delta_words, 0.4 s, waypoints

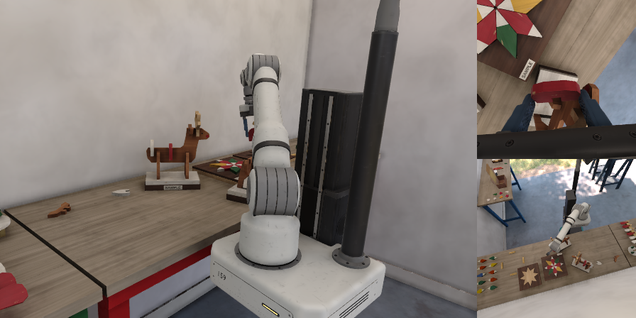R 87 272 1440, 16 98 -11, 98 -17 -4, 62. Base. Camera 490, 1 26 97, 100 -5 0

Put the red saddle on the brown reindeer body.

R right 5 down 11 away 7 tipnear 1 tipleft 1 close 10 B500500500
